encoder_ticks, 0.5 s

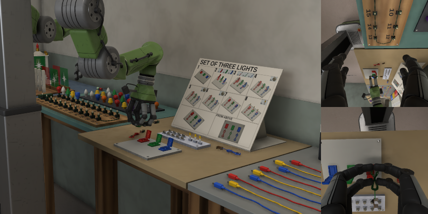R joints -20 -22 40 78 136 133 67, 340 -80 61, -20 3 -98, 9 100 1, 0, tips 18 -8 131, 18 5 130, -18 10 131, -18 -10 131. L joints 25 -31 79 56 134 155 -92, 401 261 201, -6 -37 -93, 99 -14 -1, 126, tips 18 74 147, 18 -74 147, -18 -74 147, -18 74 147. Torso joints 836. Base. Camera -715 -1334 489, 66 72 -21, 73 -68 0
1824,1794,2500,2931,3600,3562,2808,0,18,-8,131,18,5,130,-18,10,131,-18,-10,131,2332,1697,2950,2686,3570,3814,998,126,18,74,147,18,-74,147,-18,-74,147,-18,74,147,836,0,0,2048

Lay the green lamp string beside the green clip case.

1927,1611,2512,3069,3597,3532,2720,0,18,-7,130,18,2,129,-18,7,130,-18,-7,129,2331,1700,2948,2685,3570,3813,1000,126,18,74,147,18,-74,147,-18,-74,147,-18,74,147,836,0,0,2048
